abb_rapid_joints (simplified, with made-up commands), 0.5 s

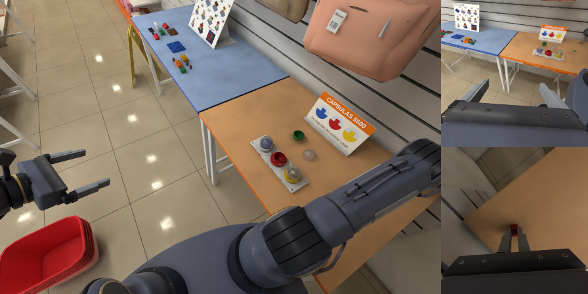R joints 84 57 -14 30 13 73 -71, 85 -829 24, 0 0 -100, 35 94 1, 12. L joints 24 -3 -2 124 50 60 57, 381 196 283, 43 -75 -50, -89 -46 -7, 110. Torso joints 533. Base. Camera 39 -27 717, 54 -20 -82, -34 -94 0
T_ROB_R: MoveAbsJ [84.0,57.4,-14.4,30.1,12.8,73.4,-71.1], v10, fine, tool0;
T_ROB_R: g_MoveTo 12.2;
T_ROB_L: MoveAbsJ [24.2,-3.1,-1.6,123.6,50.4,59.8,57.4], v10, fine, tool0;
T_ROB_L: g_MoveTo 110.0;
Set_torso [533.4];
Set_base [0.0,0.0,0.0];

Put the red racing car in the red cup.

T_ROB_R: MoveAbsJ [78.5,36.7,-13.8,62.9,8.9,61.4,-81.8], v300, fine, tool0;
T_ROB_R: g_MoveTo 10.0;
